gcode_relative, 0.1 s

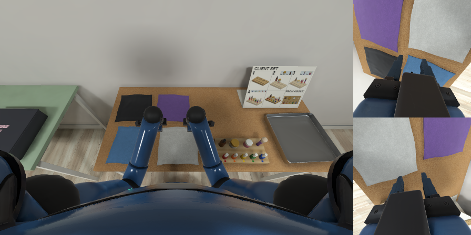R 463 -79 156, 29 0 -96, 96 0 29, 49. L 464 97 156, 29 0 -96, -96 0 -29, 49. Base. Head 0 58. Camera 99 -1 827, 53 0 -85, 0 -100 0

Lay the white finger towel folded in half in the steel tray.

T1 G91 G1 X-5.8 Y-1.4 Z-10.1 A0.0 B1.8 C0.3 S49.0
T2 G91 G1 X-6.4 Y-1.5 Z-9.8 A0.0 B1.9 C0.0 S48.8
